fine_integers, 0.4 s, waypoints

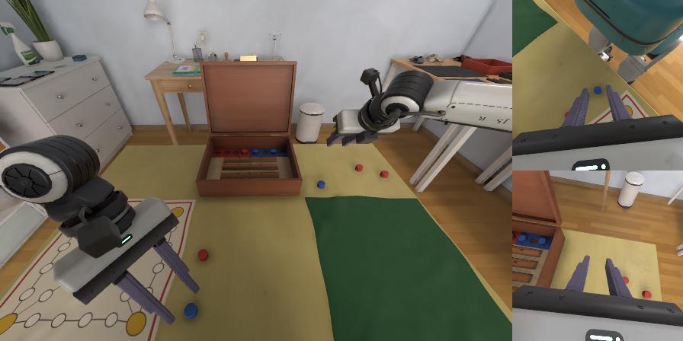R 648 -248 107, 63 3 -78, 4 -100 -1, 36. L 249 127 62, -24 -35 -91, -82 57 0, 40. Base. Head 0 42. Camera 154 0 432, 74 0 -67, 0 -100 0
64776,-24820,10682,-29406,-544,-10455,3616,24883,12713,6155,12764,-24244,2852,3966,0,0,0,-8,7314

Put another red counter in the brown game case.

63677,-32444,10000,-29430,-277,-10713,3616,24869,12720,6120,12801,-24254,2829,3966,-18,1,0,-7,7309
